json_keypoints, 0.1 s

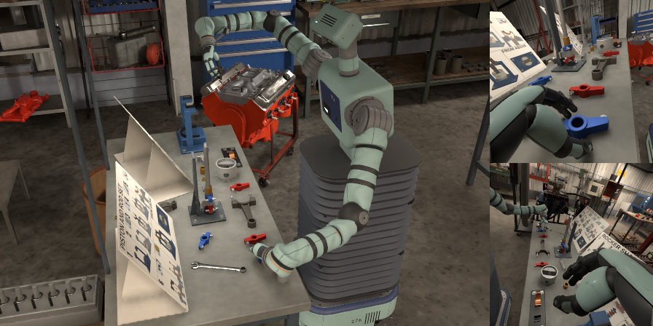R 454 -337 338, -39 27 -88, 57 82 0, 25, tips 13 20 105, 20 58 105, 6 58 106. L 449 393 17, -34 -46 -82, -70 71 -11, 44, tips 12 -11 104, 20 -67 105, 5 -68 105. Base. Camera 755 1500 1074, -18 -83 -53, -97 22 -2
{"right": {"points": [500.7, -369.7, 443.3, 441.1, -356.1, 337.6, 466.9, -318.9, 337.5], "thumb": [12.7, 20.1, 104.5], "index": [20.0, 57.9, 105.2], "middle": [5.6, 58.1, 105.8]}, "left": {"points": [490.0, 448.8, 115.1, 426.7, 416.0, 13.3, 471.5, 370.6, 20.3], "thumb": [12.2, -10.7, 104.3], "index": [19.9, -67.4, 105.4], "middle": [5.0, -67.6, 105.1]}, "base": [0.0, 0.0, 0.000]}

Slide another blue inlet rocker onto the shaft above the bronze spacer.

{"right": {"points": [500.5, -369.8, 443.4, 440.9, -356.3, 337.6, 466.9, -318.8, 337.6], "thumb": [12.9, 20.2, 104.6], "index": [20.0, 58.6, 105.2]}, "left": {"points": [489.9, 449.3, 115.1, 428.0, 415.4, 13.4, 470.2, 372.6, 20.0], "thumb": [13.2, -14.7, 104.3], "index": [19.9, -64.4, 105.4], "middle": [5.0, -64.5, 105.1]}}
